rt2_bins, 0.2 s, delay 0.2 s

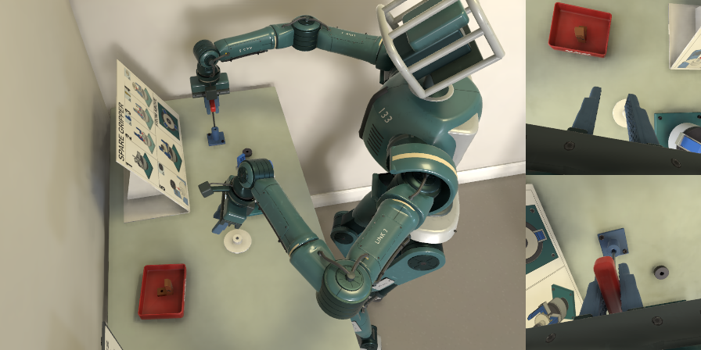R 612 -145 997, 0 0 -100, -93 -36 0, 15. L 478 301 1055, 45 7 -89, 17 -99 0, 32. Base. Camera 249 908 2006, 12 -63 -77, -98 -18 -1

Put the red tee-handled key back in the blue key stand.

0 128 128 123 128 128 128 255 128 128 128 128 128 128 182 128 128 128
